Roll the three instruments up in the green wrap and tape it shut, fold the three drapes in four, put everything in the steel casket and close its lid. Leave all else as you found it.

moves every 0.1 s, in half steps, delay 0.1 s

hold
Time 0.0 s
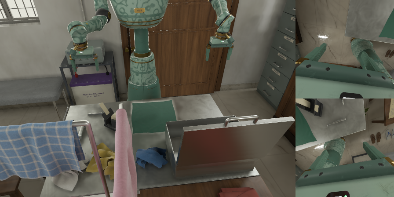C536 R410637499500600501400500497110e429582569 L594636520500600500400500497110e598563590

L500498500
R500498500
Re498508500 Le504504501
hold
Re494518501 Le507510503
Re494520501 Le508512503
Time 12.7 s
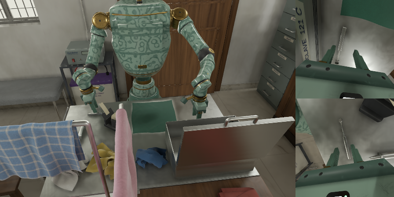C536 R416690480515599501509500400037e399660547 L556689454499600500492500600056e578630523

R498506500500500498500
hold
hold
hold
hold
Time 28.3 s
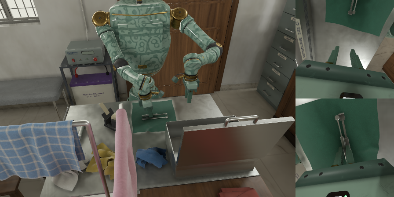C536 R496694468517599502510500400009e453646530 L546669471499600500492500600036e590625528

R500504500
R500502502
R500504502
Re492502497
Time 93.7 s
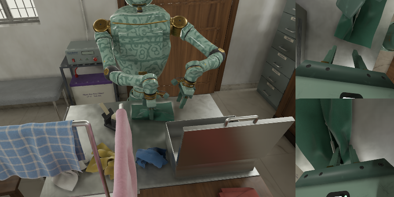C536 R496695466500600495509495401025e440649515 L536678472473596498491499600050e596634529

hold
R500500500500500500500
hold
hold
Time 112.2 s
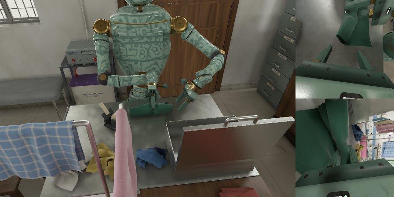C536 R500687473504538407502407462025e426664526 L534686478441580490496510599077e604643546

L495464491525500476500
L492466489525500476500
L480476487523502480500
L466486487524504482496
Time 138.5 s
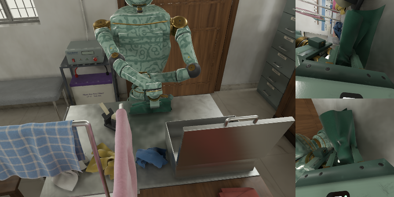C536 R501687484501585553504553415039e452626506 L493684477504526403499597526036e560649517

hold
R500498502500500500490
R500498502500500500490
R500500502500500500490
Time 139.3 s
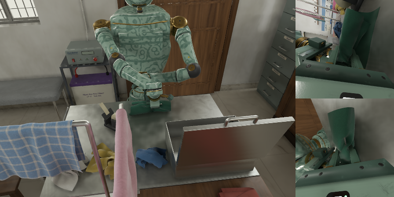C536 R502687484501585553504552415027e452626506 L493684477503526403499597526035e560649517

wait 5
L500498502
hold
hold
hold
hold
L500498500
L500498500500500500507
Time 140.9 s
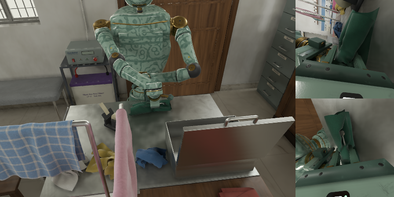C536 R502687484501585552504552415025e452626506 L493684477503526403499597526049e560649517

R498496502500502500490
R500498502502500500490 L499498506
L501494518498500500497
L502492528498500500509
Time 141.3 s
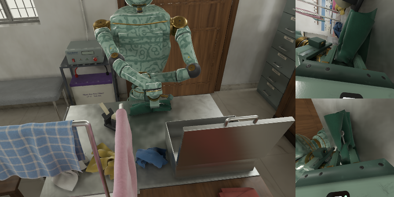C536 R502687484502585553504553415025e452626506 L493684478503526403499597526049e560649517

R498498500 L499490533
L497490533504498499497
L497490535512498500500
L499490533516500502500e504512512
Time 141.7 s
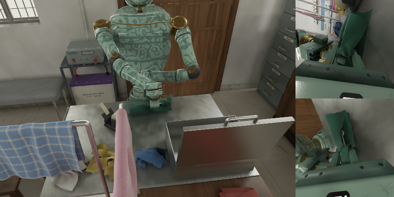C536 R501687484502585553504553415025e452626506 L493682485504528404499596528045e561654520

L500494526514500502500e503508508
L500498514
L501498504502500500500
hold
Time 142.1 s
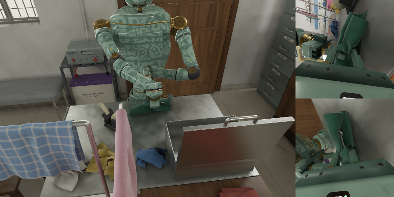C536 R502687484502585553504553415024e452626506 L493681489504536407498593536045e561656523

hold
hold
R500498498488500502500
R499500496476500501500
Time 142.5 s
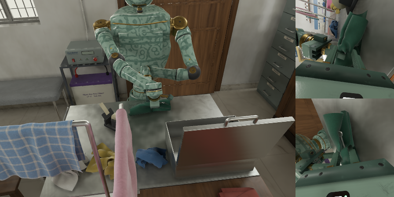C536 R502687484502585552504552415024e452626506 L493681489503536407498593536045e562656522

R499498496471500498500
R500498498473500498500
R500498498473500498500
R499498496473500498500
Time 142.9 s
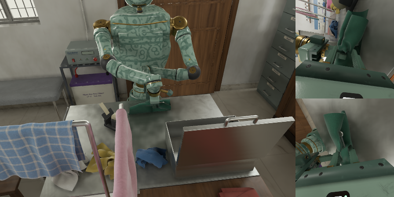C536 R502687483502594533504533406024e441627503 L493681489503536407498593536045e562656522

R499496496474500500500
R499498496472500500500
R499500496470500500500
R499498496467500499500
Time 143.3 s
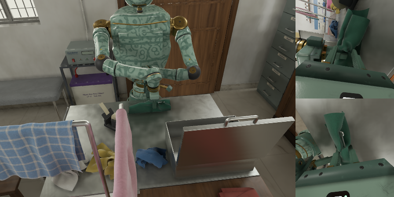C536 R502687482502599512504512401024e434626501 L493681489503536407498593536045e562656522

R499498496467500499500
R501498496467498499500
R501498496465498499500
R499498496465500499500
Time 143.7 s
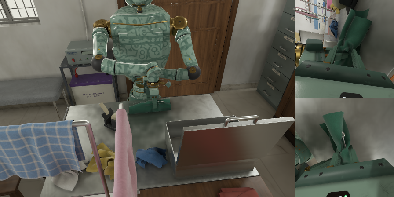C536 R502687480503599487505486401024e430626501 L493681489503536407498593536044e562656522

R500498498465500497500
R500500500463500497500 L499494496500498500503
R500504500461500498500
R500508502461502496500 L501488490500500500500
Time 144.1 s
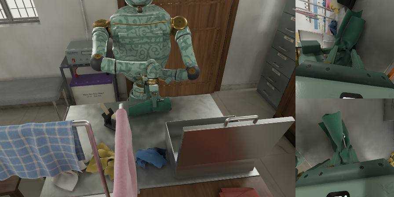C536 R502686479504594465506465407024e428625500 L493683491504536407498593536042e561657523

R501510504459502496500
R501512504457502496500
R499516506461502496500
R499520508471502494500
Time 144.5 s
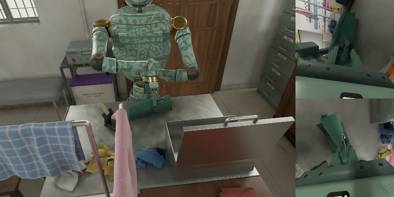C536 R502684478505585448506447415024e428625500 L493684491504536407498593536039e561658524

hold
R494520503474502500500
hold
hold
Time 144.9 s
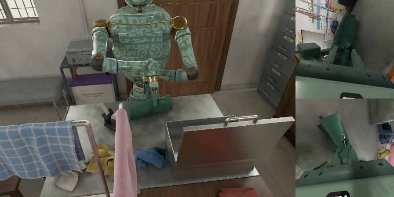C536 R503684478506584447505446416024e429625500 L493683491504532405498595532044e561658524

hold
R492522503490504499500
R492522503502504500500
R492520503510504499500
R492516503516502500500
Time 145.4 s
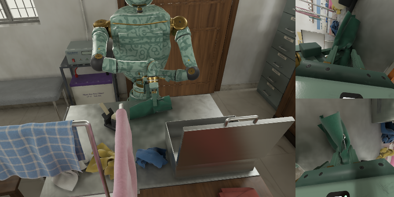C536 R502684478505587452504451413024e428625500 L493683491504533406498594533042e561657524

R495512505522500499500
R496508503522500497500
R496504501514498496500
hold
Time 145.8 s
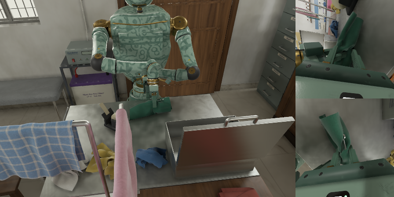C536 R502686479503594467502467406024e428625500 L493681489504536407499593536045e561656523

hold
R497500494510496501500
R499502490522494501500
R498500486528494500500
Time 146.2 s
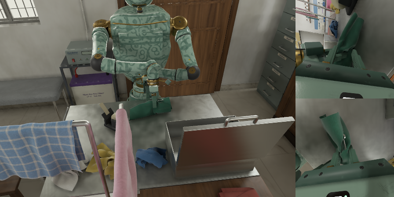C536 R502686479504596472502472404024e429625500 L493681489504536407499593536046e561656523

R498498486528496500500
R498496486526494500500
R501496490526496500500
R503496490526498500500
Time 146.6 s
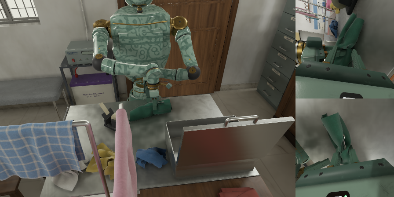C536 R502687476504600492505492400024e431625501 L493681489504537407499593537046e561656523

R503496492524500501500
R501496496514500502500
hold
hold
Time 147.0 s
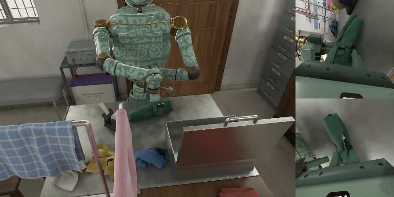C536 R502687474503600509506509401024e436625501 L493681489504536407498593536046e561656523

R500498500
hold
hold
L529500502502502502508
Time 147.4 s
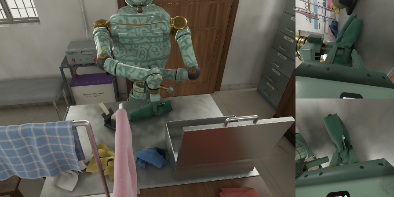C536 R502687474503600509506509401024e437625501 L493681489504536407498593536046e561656523

L559500504504504501500
L571498504506504501500e574458497
L569498504507504503500e572452498
L567498502508504503500e573444500
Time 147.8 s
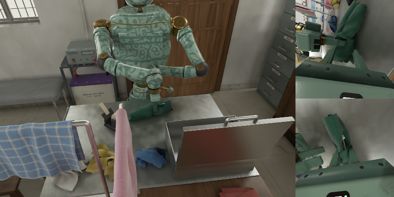C536 R503687474503600509506509401024e437625501 L505681490501540408498592540054e572650522

L567498502511506505500e573434504
L567496502513508504500e572426510
L567496504513508504500e574426520
L565496505513506504500e573426528
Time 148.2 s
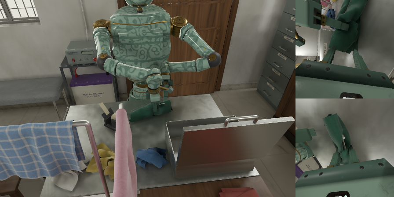C536 R502687474503600509506509401024e437625502 L520681490494547412498588547054e589636523

L563498503515506506503e573434544
L546498497519508507500e566442551
L527498490524510511505e551448547
L516498488528510514500e540446539
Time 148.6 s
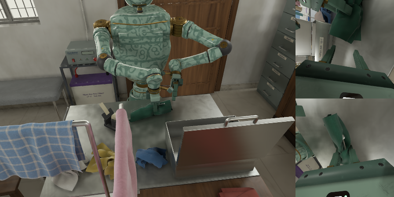C536 R502686474503600509506509401024e437625502 L531680490487557419497582558062e604622532

L514498488530510514504e533450536
L516496488530510514500e530458538
L517494489528510514505e526464537
L517494489528510514500e518466530
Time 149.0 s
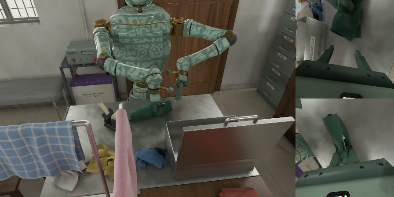C536 R502687474503600509506509401024e437625501 L535680487475571434494566575071e612612540

L517496489528510514505e513468522
L517496489528510514500e509478517
L517494489528510514504e506482511
L516492488528510514500e503482504
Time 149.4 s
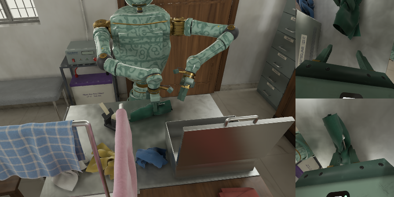C536 R502687474503600509506509401024e437625502 L539679484463580453494548587080e615606546

L515492490526510512500e500486498
L507494495515506508500
hold
hold
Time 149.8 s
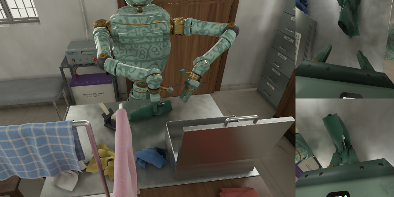C536 R502687474503600509506509401024e437625502 L541678482455583467495535594080e615603546

hold
hold
R499498504506500499500 L495504505489498494497
R499496508510500501500 L487504508478494487495
R499496510512500500500 L483502509472492486500
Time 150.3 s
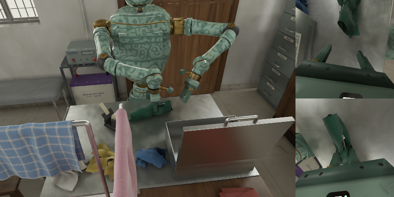C536 R502687474503599511506510401024e437625502 L541679482456583465496537593077e615603546

R499496510512502500500 L485502508470492488497
R497498510512502500500 L485502506470492488500
R497498510510500503500 L485500506470492486497
R499498510510500503500 L485500508470490486500
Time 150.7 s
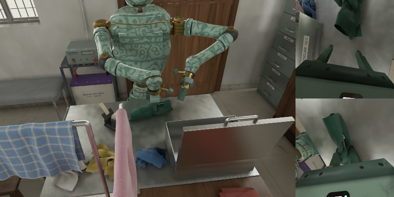C536 R502686476503598520505519402024e439625502 L538680484467577445495557582072e615609546

R499498510512500500500 L485500508472490488497
R499496510512500500500 L483500509472492488500
R497496508512502500500 L481500507472492486500
R497498510516502502500 L467500507472490488500e459554453
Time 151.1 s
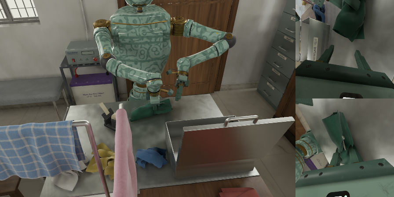C536 R502686478502596528505528404024e441625503 L534680486478566428497573568066e612617542

R498498514520500501500 L448502505475488492500e439566442
R500498514520498501500 L438502503475488492500e427580446
R498496514520500501500 L438500503475488492500e421588459
R498498514520500501500 L438500505475488492500e419590473
